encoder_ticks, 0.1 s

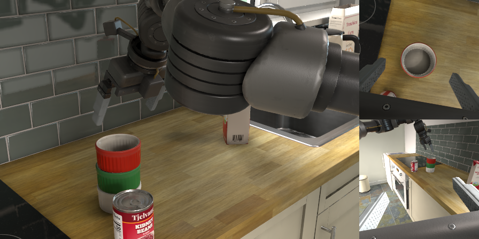R joints 40 33 -12 122 -66 20 -123, 454 -94 255, 2 100 -7, 97 0 26, 110. L joints 119 71 -103 80 -80 -11 -58, 561 657 217, 46 23 -86, 44 -90 0, 110. Torso joints 680. Camera -231 764 508, 90 -24 -36, -26 -97 0
2498,2428,1912,3434,1303,2272,648,110,3398,2857,876,2957,1140,1926,1388,110,680

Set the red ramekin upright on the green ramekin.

done
